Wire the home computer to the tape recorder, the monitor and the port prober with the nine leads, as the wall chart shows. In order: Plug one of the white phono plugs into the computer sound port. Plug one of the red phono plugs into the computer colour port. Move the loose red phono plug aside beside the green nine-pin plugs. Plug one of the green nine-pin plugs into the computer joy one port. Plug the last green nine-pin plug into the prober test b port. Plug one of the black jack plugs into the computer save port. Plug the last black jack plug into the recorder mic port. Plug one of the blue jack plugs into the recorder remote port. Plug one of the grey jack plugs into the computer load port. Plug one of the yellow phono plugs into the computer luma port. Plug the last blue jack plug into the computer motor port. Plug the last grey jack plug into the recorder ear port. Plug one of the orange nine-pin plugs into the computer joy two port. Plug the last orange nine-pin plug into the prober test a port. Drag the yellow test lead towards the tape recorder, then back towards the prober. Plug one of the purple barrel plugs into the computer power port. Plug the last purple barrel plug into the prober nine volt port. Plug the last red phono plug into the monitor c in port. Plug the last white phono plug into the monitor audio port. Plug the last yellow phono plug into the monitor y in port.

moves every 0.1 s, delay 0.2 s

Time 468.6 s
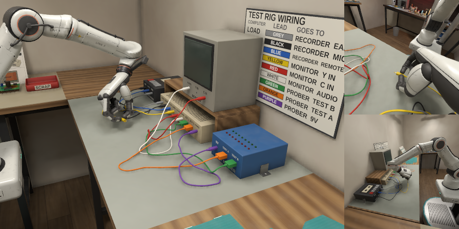C524 R450621508525592470422501437000t525553654i526579656m509562590r486558580l469559573e382527490

hold
hold
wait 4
R499501499
hold
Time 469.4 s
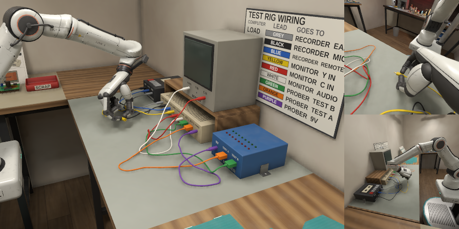C524 R450620508525592469422501437000t524553654i526578656m509563589r486560579l469560572e382527491

R501496496500501500500
R503489492
R506483487501502500500
R508480484
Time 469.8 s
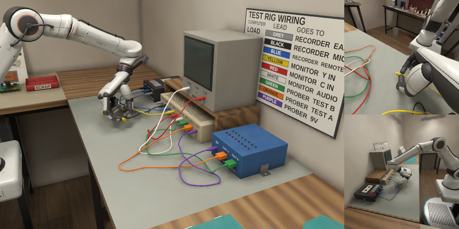C524 R451620507525592469422500438000t524553654i526578656m509563589r486560579l469560572e382527490

R511479480500502500500
R512478478t502512494i502489494
R513478476t503515493i503487493
R515478475t503517491i503485491
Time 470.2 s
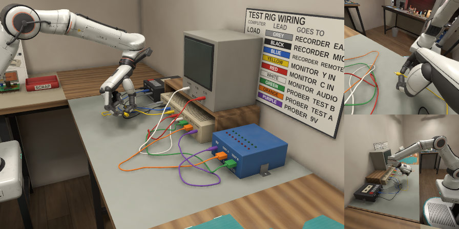C524 R456610499524592470420501439000t525553654i526578656m509563589r486560579l469560572e382525485

R517480474499499500500t503520489i503482489
R518482473499498500500t503522488i504480488
R519483473499497500500t503524486i504478486
R519485474499496499500
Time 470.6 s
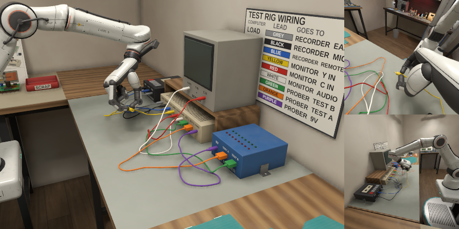C524 R462603490524592470421501438000t525554654i528578656m509563589r486560579l469560572e383523482

R519487475499495499500
R519488476499495499500
R519489478499494499500t503521488i503480488m500501499r499501500
R517491479499493500500t503518490i503483490m500501498r499501499
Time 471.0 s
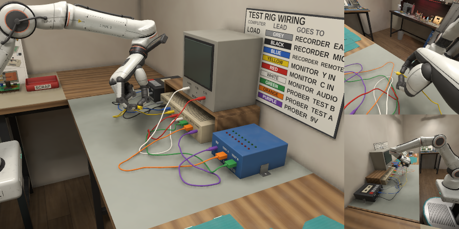C524 R472596478527592471426501433000t525554654i527578656m509563589r486560579l469560572e384523477

R515493481500492500500t502517491i502484491m500501499
R513494485500493499500t502513493i502488494m500500499r500501499l500500499
R509495490500496499500t502512494i502489495
R506497493t502514492i502487492m500500501l501500500
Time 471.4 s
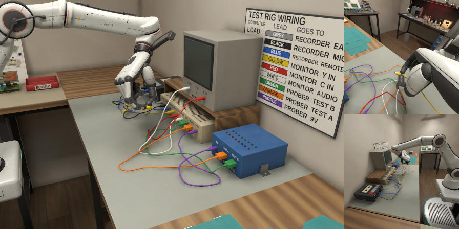C524 R479593470529592475433501426000t525554654i526578656m509564588r485561579l468560571e384522474

Rt502511495i502490495m500500501
R500499498499500499500
hold
Rt501511494
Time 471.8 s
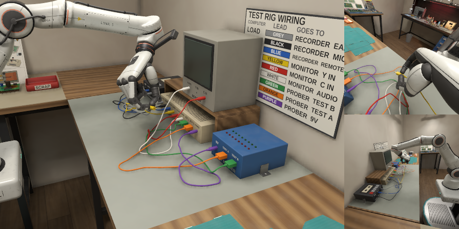C524 R481593468530592474434501425000t525554654i526578656m509564588r486562579l469560571e385522473

R499499500
hold
hold
R502498498500497500500
R506497494500494500500
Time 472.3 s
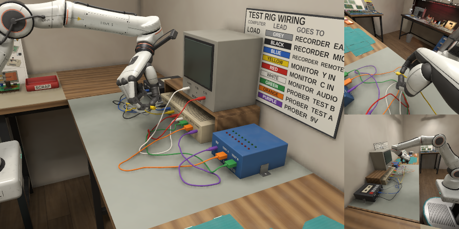C524 R481592468530592474434500425000t525554654i527578657m509564589r486562579l469560571e385522473

R510495491500490500500
R512494490500486500500
R513493493500484500500t502512494i502489494r500500501l501500501
R513492496500482500500t502515492i502487492
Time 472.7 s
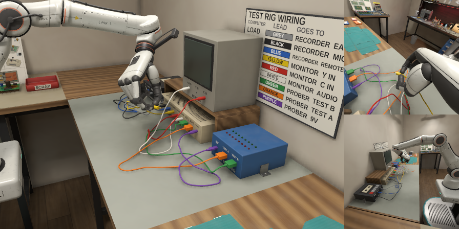C524 R484591466533592478443500418000t525554654i527578657m509564589r486562579l469560571e383521472

R512492502500481500500t502517491i502484491
R510492507500480499500t503520489i503482489
R509493513500480499500t503522487i504480488
R508493516500479499500t504524486i505478486
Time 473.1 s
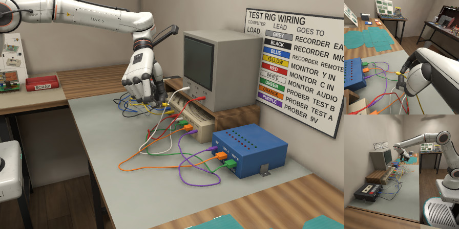C524 R491588467537592489471500404000t525554654i526578656m509564589r486562580l469560572e377516469

R508494518500480500500
R507496519501481500500
R508497520501481499500
R508498521500482499500
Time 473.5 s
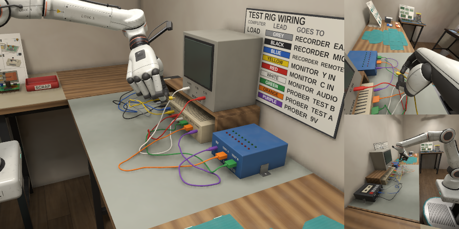C524 R495587475539592500500500400000t526554654i526578656m509564589r486562580l469560572e371514468

R508498522500484499500
R508500523501485500500
R507500524501486500500
R507501524501487499500
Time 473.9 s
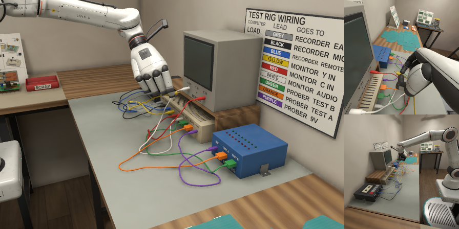C524 R499586484538592508522500402000t526554654i526578656m509564589r486562580l469560572e369513468

R508505524501490498500
R511509521502493498500
R514512518502494497500
R516512514502495497500
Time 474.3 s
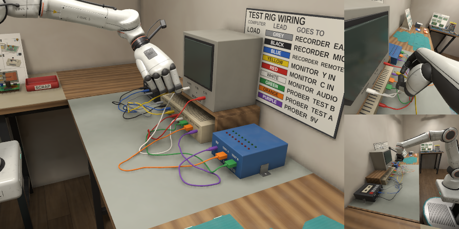C524 R503589496537592516539501408000t526554654i526578656m509564589r486562580l469560572e371514470

R516510511502496498500
R515506508
R512503505
R509503503t502523487i504480488r500500499
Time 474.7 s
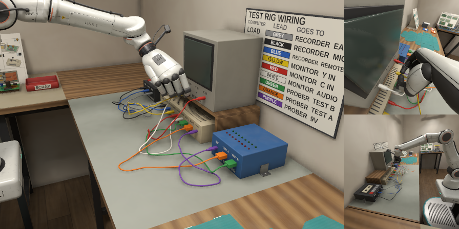C524 R510594502538590520544501410000t526554654i526578656m509564589r486562580l469560572e376517472

R505501501t502519489i504483490m500500499r500501498l500500499
Rt501514492i502487493m500501497r499501497l500501498
R499499499t501511494i502491495m500501498
Rm500500501r499500500l501500500
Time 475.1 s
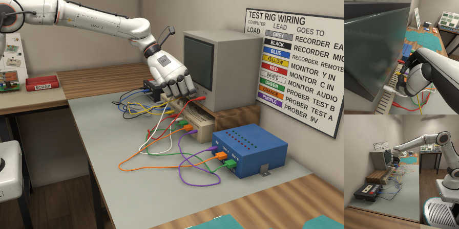C524 R513594503538590520544501410000t525554654i526578656m509565587r486562578l468560571e378518473

Rl501499501
hold
hold
R500500500r500500501l501500501
R501500501
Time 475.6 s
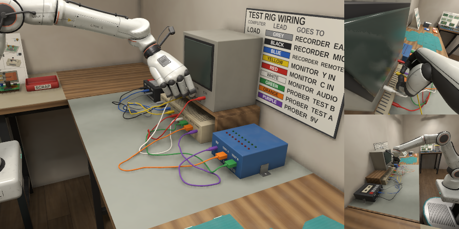C524 R513595503538590520544501410000t525554654i526579656m509565588r485562578l468560571e378518473

R502500502
R502499501
R502499501
R502499500
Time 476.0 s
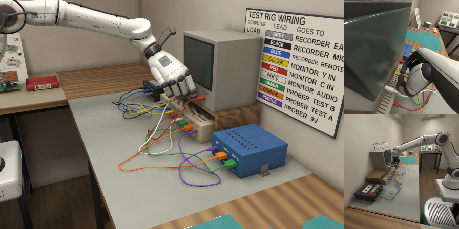C524 R514595503538590520544501410000t525554654i526579656m509565588r485562579l468560572e379519474

R502499500
hold
R501498500m500499501
R501497501t502513493i502488494
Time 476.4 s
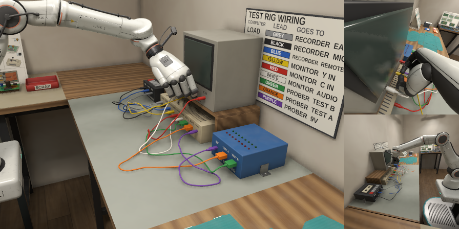C524 R515595504538590520544502410000t525554654i526579656m509565588r485562579l468560572e380519474

R501497501t502516491i503485492
R501496501t503518490i504483490
Rt503520488i503480488
R501497501t504523486i505479486
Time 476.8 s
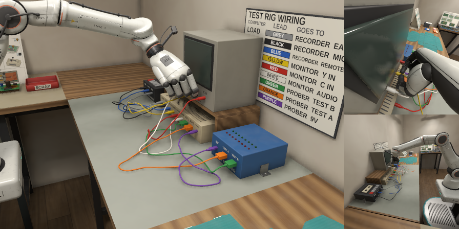C524 R516594504538590520544502410000t524554654i526579657m509564589r485562579l468560572e380520474

Rt504524486i505478486
hold
hold
hold
R501496501
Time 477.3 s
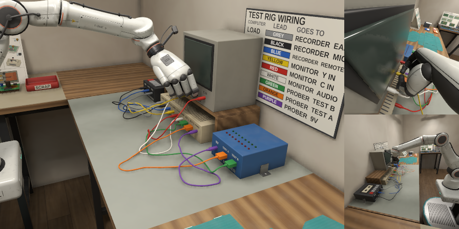C524 R516594504538590520544502410000t524554654i526579657m509564589r485562579l468560572e381520474

hold
R502495501
hold
hold
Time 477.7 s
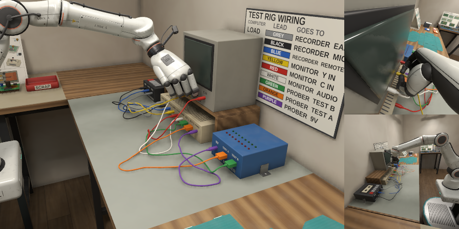C524 R516594504538590520544502410000t524554654i526579657m509564589r485562579l468560572e381520475

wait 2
Rt503512493i503488493
Rt501500500i500499500l500500501
Rt500499500i500501500l500500501
Rt500498500i499502500l501500500
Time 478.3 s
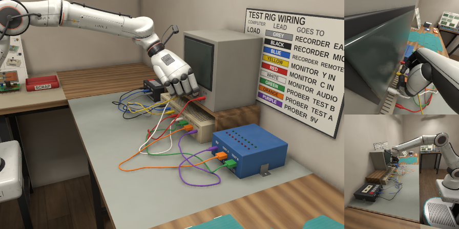C524 R516594504538590520544502410000t524554654i527579657m509564589r485562579l468560572e381520475

Rt500498500i500502500l501500499
Rt500497500i499503500
Ri499503500m500499503r500499502l500499502
Rm500499508r500501505l502496504
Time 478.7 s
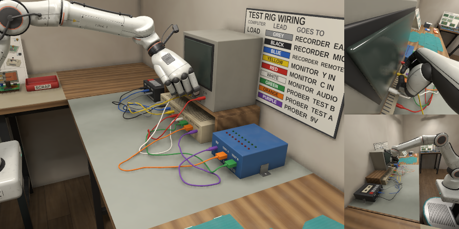C524 R517593505538590520544501410000t524552655i526581657m509564589r485562579l468560572e381520475

Rt501499500m500498510r500498506l501498505
Rm499499510r500496509l501498508
R497499499i500500499m499500507
R492500497500501500500m500500503r500498505l501499506
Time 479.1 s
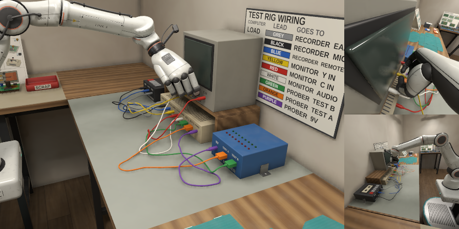C524 R517593505538590520544501410002t524550655i525584657m509561598r485560585l469557577e381520475

R489501495500502501500m500501503r500500503l501500502
R488502494500502502500l501500502
R491502495500502501500r500500502
R495500498m500500501
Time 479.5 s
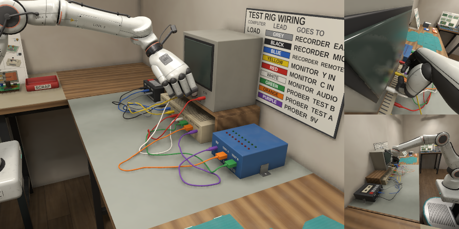C524 R514594503538590520542502409003t524549655i525585657m509562604r486557593l469556584e379519474

hold
R499500499500500501500
hold
hold
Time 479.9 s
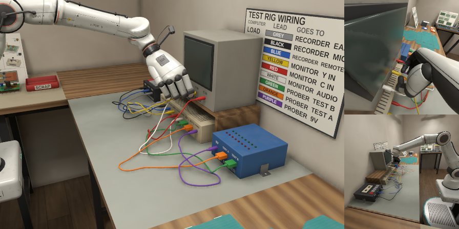C524 R512594502538591519541502409003t524549655i525585657m509562605r486557594l470556585e378518474

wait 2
R499500500t500505500i501495500
R499501501
Rt500504500i501495500
Rt500503500i500495500
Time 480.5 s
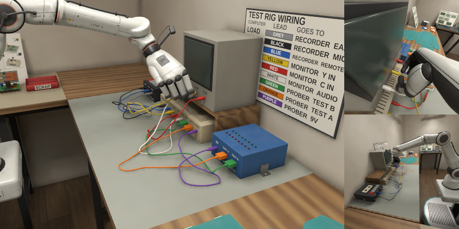C524 R512595502537591519541502409000t524552655i526582657m509562605r486557594l470556585e378518474

Rt500503500i500495500
Rt500499500i500499500
R502497500t501507496i502492496m500500499r500500498l500500499
R504496500t502515492i503485491m500500496r500500496l501500496
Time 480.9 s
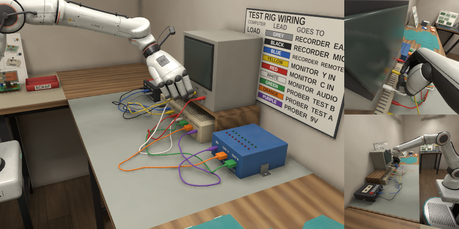C524 R512595503537591519541502409000t524555655i526578658m509562605r486557594l470556585e378518474

R505497501t502516492i503484491m500500495r500500496
R507496503t502514493i502485491m500500495r500500496l501501496
R508496504t503514493i503485491m500500495r500500496l501501496
R509496505t503515492i503484490m500500496r500501496
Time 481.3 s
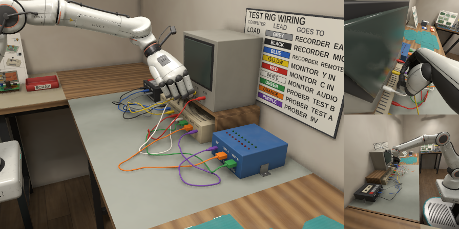C524 R512595502537591519541503409000t524556654i526577657m509562601r486557590l470556581e379519474

R508498505m500500496r500501496l500501497
R511497506t502516492i502482490m500500496r500501496l500501497
R513495508t501517491i499482489m500501496l500501497
Rt502518491r500501497l500501498
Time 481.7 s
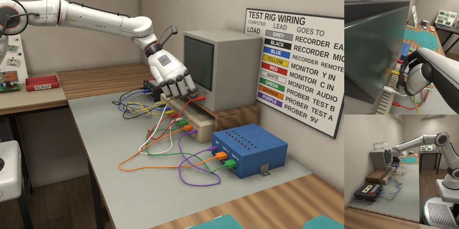C524 R513595502537591519540503408000t526556654i531577657m509562595r486558585l470557576e381520475

hold
Rt505518491i504481489m500501498r499502498l500501499
hold
Rt505519490i504480488r500502498
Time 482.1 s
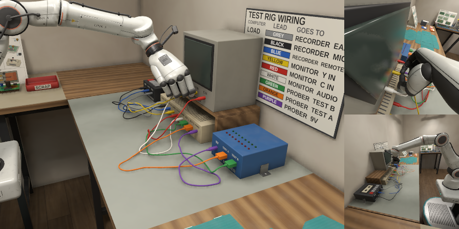C524 R514595503537591519540503408000t522557654i526577657m509563591r486559581l469559574e381520475

Rt505518490l500500499
R507497504t504512493i503486491m500500503r500500502l501499502
R504498502t503501498i501498497m500496506r500497509l501497507
R501498500t502493501i499506500m499499513r500498507l501498507
R499499498t502492501i499507500m499500511r500498509l500499504
R497500497t502492502i499507501m500501507r500499507l500500502
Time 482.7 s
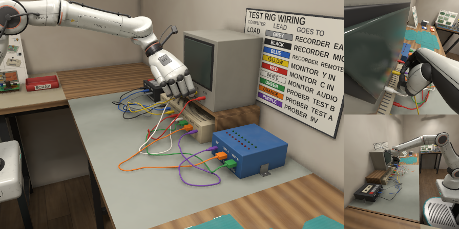C524 R514594503537591519541503409000t523556653i526578656m509561595r486558586l469557578e380519474

Rt501497501i500502500m500500503r500499504l501500502
Rm500500502r500500502l501500502
Rt500501500i500499500l500500502
Rl500500502
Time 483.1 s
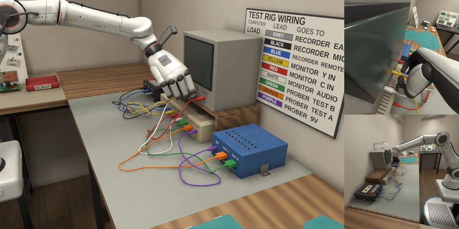C524 R513595503537591519541502409004t525548655i525585657m509561605r486557593l469556581e380519474

hold
R498498499t500497500i500502500l501499501
R493495497t500491500i499508500l501499501
R486491493t499487500i498513499
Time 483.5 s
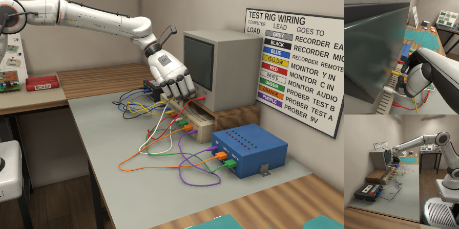C524 R513594502537591519541502409004t525548655i526585657m509561605r486557594l469556584e379519474

R477485489t498484504i497516504
R470481486t496487509i497514510
R465477484499500502500t495493508
R463476483497500504500
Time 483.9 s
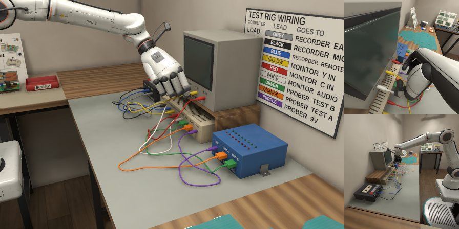C524 R504589498538591519541502409032t522530660i522604662m509562605r486557594l470555584e370513469

R463474483497500505500t499499502i500500501
R464472484497500505500t500499502
R467474486497500505500t502498501
R471477489497500504500
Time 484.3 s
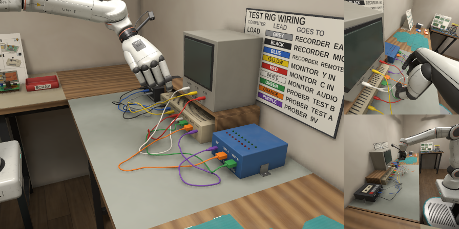C524 R488578491533593516541501409036t519527665i522607667m509562605r486557594l470555584e357508463

R477482491498500504500
R481485492
R486490494499500503500
R490493496
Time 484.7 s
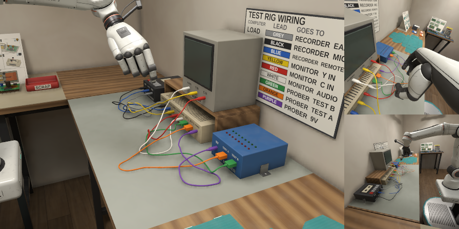C524 R477570487529595514541501409037t521526665i522607667m509562605r486557594l470555584e348507459

R495496498499500501500
hold
R499500499
hold
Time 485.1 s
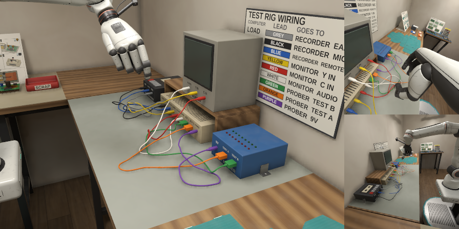C524 R475568486528595513542500409037t521526665i522607667m509562605r486557594l470555584e347506458

hold
hold
hold
hold
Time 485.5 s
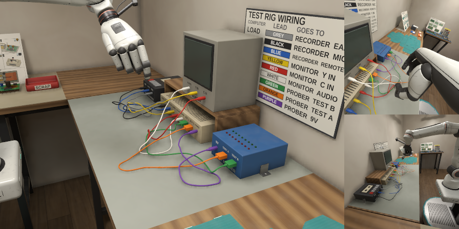C524 R475568486527595513541500409037t521526665i522607667m509562605r486557594l470555584e347506458

hold
hold
hold
hold
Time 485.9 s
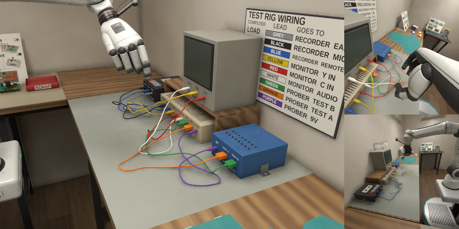C524 R475568486527595513541500409037t521526665i522607667m509562605r486557594l470555584e347506458

done
